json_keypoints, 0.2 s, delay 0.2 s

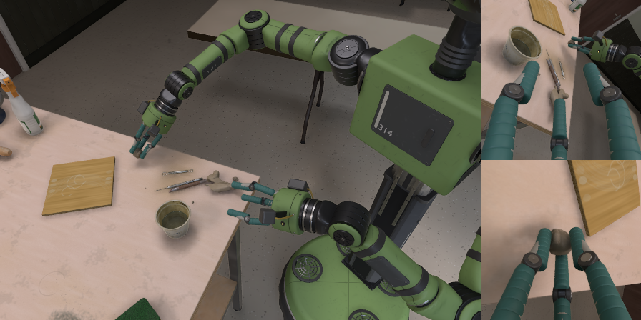R 551 -527 1018, 69 -6 -72, 71 -11 69, 23. L 489 -127 1155, 40 -88 -26, -13 -33 93, 52. Camera 751 226 1763, -41 -53 -74, -78 62 -2
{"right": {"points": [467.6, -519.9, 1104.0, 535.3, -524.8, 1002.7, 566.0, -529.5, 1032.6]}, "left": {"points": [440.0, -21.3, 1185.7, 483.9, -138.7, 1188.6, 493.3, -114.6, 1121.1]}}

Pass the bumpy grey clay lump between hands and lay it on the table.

{"right": {"points": [457.6, -493.2, 1158.8, 521.5, -463.5, 1059.5, 552.4, -470.3, 1085.9]}, "left": {"points": [439.9, -22.0, 1185.3, 483.8, -139.3, 1188.2, 493.2, -115.2, 1120.7]}}
